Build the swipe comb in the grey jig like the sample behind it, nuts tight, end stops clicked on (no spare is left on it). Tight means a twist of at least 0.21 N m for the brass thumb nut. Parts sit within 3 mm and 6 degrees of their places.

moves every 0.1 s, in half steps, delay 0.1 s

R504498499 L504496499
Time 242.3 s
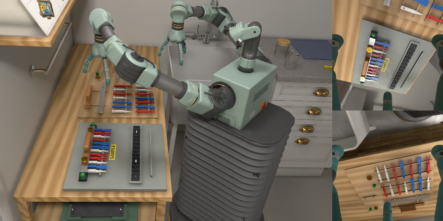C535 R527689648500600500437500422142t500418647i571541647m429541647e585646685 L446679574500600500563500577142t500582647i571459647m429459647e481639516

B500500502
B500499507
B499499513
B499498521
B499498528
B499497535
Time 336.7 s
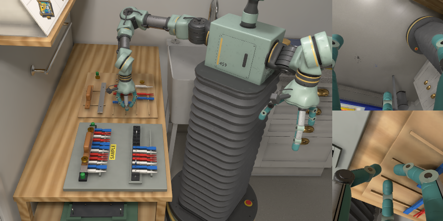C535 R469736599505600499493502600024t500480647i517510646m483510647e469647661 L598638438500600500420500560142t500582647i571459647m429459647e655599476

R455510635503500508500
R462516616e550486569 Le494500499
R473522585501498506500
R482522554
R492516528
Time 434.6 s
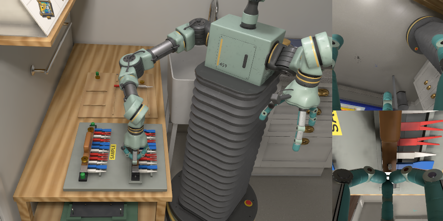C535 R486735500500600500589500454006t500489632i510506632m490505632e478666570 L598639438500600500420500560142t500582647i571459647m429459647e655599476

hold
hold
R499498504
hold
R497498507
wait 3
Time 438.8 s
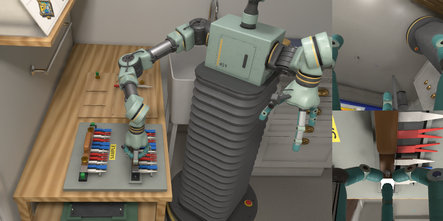C535 R487736503500600500589500454017t500484632i514508632m486508632e476667572 L598639438500600500420500560142t500582647i571459647m429459647e655599476

hold
hold
hold
hold
R496486515t500501499i499499499m502499499
R493474532500498500500t500503499i496497498m504498498
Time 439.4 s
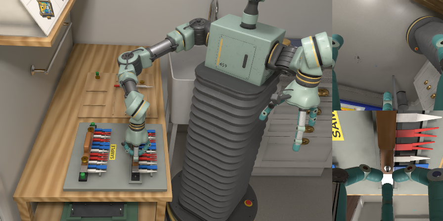C535 R487733503500600500589500454017t500484632i514508632m486508632e475665572 L598639438500600500420500560142t500582647i571459647m429459647e655599476

R486472565500496500500t500501500i499499500m501500500
R479478597500492498500t500502500i497498499m503499499
R474488624500490498500t500499501i502501501m499501501
R470494641500488498500i502501501
R470496649502488500500i502501502
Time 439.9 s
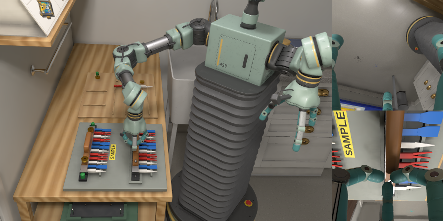C535 R484730517500600500591500458012t500485632i512507631m488507631e469663583 L599639438500600500420500560142t500582647i571459647m429459647e655599476

R468498653502488500500
R468498653502488500500m499500501
R470500653502488500500
R470502651500488500500
R470504651500488500500
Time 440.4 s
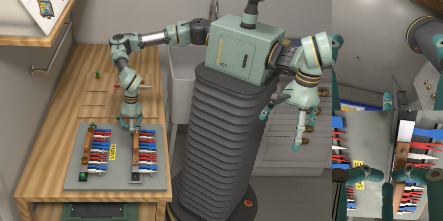C535 R478730545500600500594500465015t500485632i513508633m487508633e462661610 L598639438500600500420500560142t500582647i571459647m429459647e655599476

R470506651500488500500
R470508651502488500500
R470508651502486500500
R470508651502486500500
R470508651500488500500
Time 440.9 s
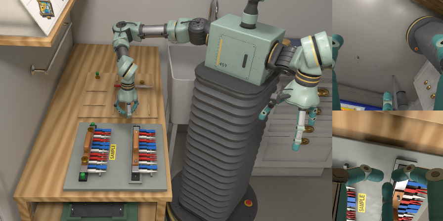C535 R472731574500600500596500473015t500485632i513508633m487508633e462657639 L598638438500600500420500560142t500582647i571459647m429459647e655599476

R470508651500488500500
R470508651500488500500
R470508651500488500500
R470510651500488500500
R470510651500488500500
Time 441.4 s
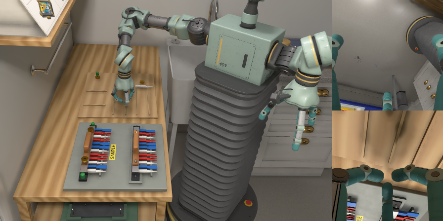C535 R466734602500600500598500481015t500485632i513508633m486507633e471647664 L598638438500600500420500560142t500582647i571459647m429459647e655599476

R470508651500488500500
R470508651500488500500e563452577
R470508651502488500500e562452569
R470508651500488500500
R472508650500488500500
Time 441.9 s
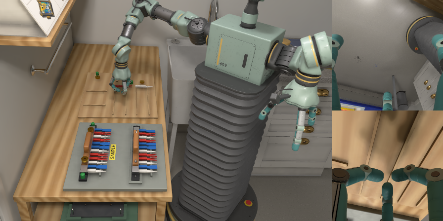C535 R460736630501600500599499489015t500485632i513508633m486507633e483637681 L598638438500600500420500560142t500582647i571459647m429459647e655599476

R470508651500488500500
R470508651500488502500
R470508651500486502500e537482528
R470508651500486502500e532490525
R470508651500486500500e528500522
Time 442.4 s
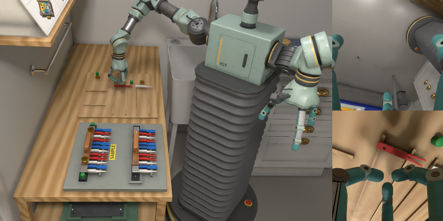C535 R454738659501600500600499497015t500485632i513508633m486507633e493630689 L598639438500600500420500560142t500582647i571459647m429459647e655599476

R470508651500488500500e521512519
R470508649500488500500e519520517
R473510642502488502500
R475512630502488502500
R480518603
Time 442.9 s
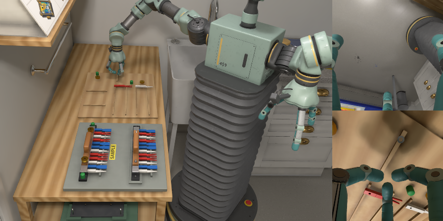C535 R448740687501600500600499504015t500485632i513508633m486507633e498632693 L598638438500600500420500560142t500582647i571459647m429459647e655599476

R487522571
R494518539500496500500
hold
R501502508
hold
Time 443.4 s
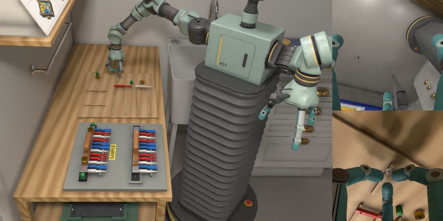C535 R446744698501600500600499508015t500485632i513508633m486507633e497637693 L598638438500600500420500560142t500582647i571459647m429459647e655599476

hold
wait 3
R502498498
R504498497
hold
hold
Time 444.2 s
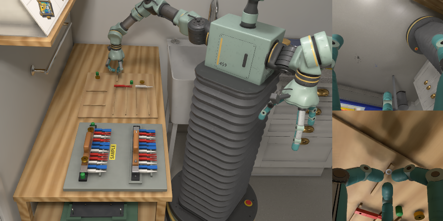C535 R446744698501600500600499508015t500485632i513508633m486507633e497637693 L598638438500600500420500560142t500582647i571459647m429459647e655599476

hold
R506506501500500502500
R508516501500502502500
R508522501
R506522499
R504516501
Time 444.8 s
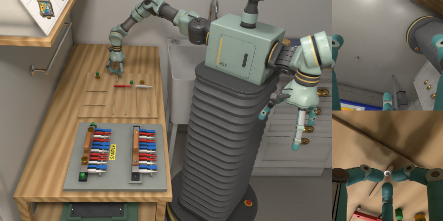C535 R446747698500600500600500508015t500485632i513508633m486507633e496638693 L598638438500600500420500560142t500582647i571459647m429459647e655599476

R502512500
R502508500
hold
R502502502
hold
